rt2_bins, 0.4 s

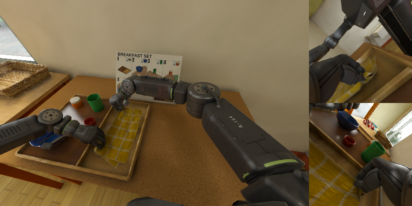R 563 150 36, 0 2 -100, 28 96 2, 0, tips 14 28 104, 18 39 104, 6 37 104, -11 38 102, -23 40 92. L 361 199 39, -10 -38 -92, 27 88 -39, 0, tips 12 -36 105, 21 -42 105, 3 -44 107, -11 -39 103, -23 -40 92. Base. Camera 135 -5 505, 70 -7 -71, -10 -99 0

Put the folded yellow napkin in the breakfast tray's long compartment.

0 128 128 128 128 128 128 255 128 128 128 128 128 128 128 128 128 128 128 128 128 128 128 128 128 128 127 129 128 255 128 128 128 128 128 128 128 128 128 128 128 128 128 128 128 128 128 128
